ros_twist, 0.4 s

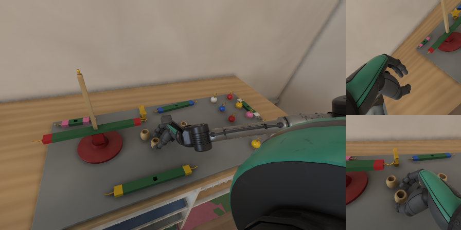R 445 -297 46, 36 44 -82, 77 -64 0, 41, tips 15 18 125, 24 74 125, 6 75 126, -10 40 66, -21 39 59. L 524 200 308, 1 0 -100, -85 52 -1, 26, tips 15 -27 124, 24 -67 125, 6 -68 125, -10 -40 66, -22 -39 60. Base. Head -40 34. Camera 134 -57 519, 54 -53 -65, -64 -77 10

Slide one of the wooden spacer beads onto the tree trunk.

right_twist: {linear: {x: -0.001, y: -0.001, z: -0.024}, angular: {x: 0.00, y: 0.00, z: 0.00}}
right_gripper: {position: 0.026}
right_thumb: {thumb_x: 0.000, thumb_y: 0.014, thumb_z: 0.000}
right_index: {index_x: 0.000, index_y: -0.015, index_z: 0.000}
right_middle: {middle_x: 0.000, middle_y: -0.019, middle_z: 0.000}
right_ring: {ring_x: 0.000, ring_y: 0.000, ring_z: 0.000}
right_little: {little_x: 0.000, little_y: 0.000, little_z: 0.000}
left_twist: {linear: {x: 0.000, y: 0.000, z: 0.000}, angular: {x: 0.00, y: 0.00, z: 0.00}}
left_gripper: {position: 0.026}
left_thumb: {thumb_x: 0.000, thumb_y: 0.000, thumb_z: 0.000}
left_index: {index_x: 0.000, index_y: 0.000, index_z: 0.000}
left_middle: {middle_x: 0.000, middle_y: 0.000, middle_z: 0.000}
left_ring: {ring_x: 0.000, ring_y: 0.000, ring_z: 0.000}
left_little: {little_x: 0.000, little_y: 0.000, little_z: 0.000}
cmd_vel: {linear: {x: 0.000, y: 0.000}, angular: {z: 0.000}}
head: {pan: 0.00, tilt: 0.00}
